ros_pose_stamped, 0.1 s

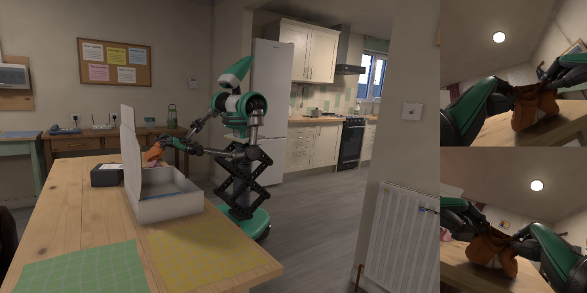R 597 -42 878, 77 48 -42, 47 0 88, 0, tips 21 62 119, 21 82 129, 2 47 125, -12 66 121, -27 71 109. L 595 54 880, 78 -47 -42, -47 0 -88, 0, tips 25 -68 113, 21 -84 128, 6 -42 122, -12 -67 121, -28 -72 109. Base. Camera 975 1499 1205, -46 -86 -21, -88 46 3
right_pose: {position: {x: 0.5966, y: -0.0419, z: 0.8779}, orientation: {x: 0.499, y: 0.677, z: 0.501, w: 0.202}}
right_gripper: {position: 0.0000}
right_thumb: {thumb_x: 0.0209, thumb_y: 0.0620, thumb_z: 0.1190}
right_index: {index_x: 0.0208, index_y: 0.0825, index_z: 0.1291}
right_middle: {middle_x: 0.0023, middle_y: 0.0470, middle_z: 0.1246}
right_ring: {ring_x: -0.0125, ring_y: 0.0663, ring_z: 0.1211}
right_little: {little_x: -0.0275, little_y: 0.0708, little_z: 0.1093}
left_pose: {position: {x: 0.5952, y: 0.0543, z: 0.8804}, orientation: {x: -0.501, y: 0.677, z: -0.499, w: 0.206}}
left_gripper: {position: 0.0000}
left_thumb: {thumb_x: 0.0249, thumb_y: -0.0680, thumb_z: 0.1130}
left_index: {index_x: 0.0207, index_y: -0.0841, index_z: 0.1284}
left_middle: {middle_x: 0.0059, middle_y: -0.0417, middle_z: 0.1216}
left_ring: {ring_x: -0.0124, ring_y: -0.0671, ring_z: 0.1212}
left_little: {little_x: -0.0278, little_y: -0.0717, little_z: 0.1088}
base: {forward: 0.0000, left: 0.0000, turn_left: 0.000}

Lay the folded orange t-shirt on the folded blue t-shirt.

right_pose: {position: {x: 0.6000, y: -0.0417, z: 0.8830}, orientation: {x: 0.509, y: 0.682, z: 0.490, w: 0.190}}
right_thumb: {thumb_x: 0.0196, thumb_y: 0.0816, thumb_z: 0.1056}
right_index: {index_x: 0.0207, index_y: 0.0778, index_z: 0.1281}
right_middle: {middle_x: 0.0054, middle_y: 0.0384, middle_z: 0.1193}
right_ring: {ring_x: -0.0125, ring_y: 0.0664, ring_z: 0.1210}
right_little: {little_x: -0.0275, little_y: 0.0706, little_z: 0.1093}
left_pose: {position: {x: 0.5987, y: 0.0545, z: 0.8856}, orientation: {x: -0.509, y: 0.679, z: -0.492, w: 0.195}}
left_thumb: {thumb_x: 0.0199, thumb_y: -0.0749, thumb_z: 0.1076}
left_index: {index_x: 0.0203, index_y: -0.0791, index_z: 0.1286}
left_middle: {middle_x: 0.0049, middle_y: -0.0385, middle_z: 0.1189}
left_ring: {ring_x: -0.0124, ring_y: -0.0686, ring_z: 0.1212}
left_little: {little_x: -0.0277, little_y: -0.0716, little_z: 0.1088}
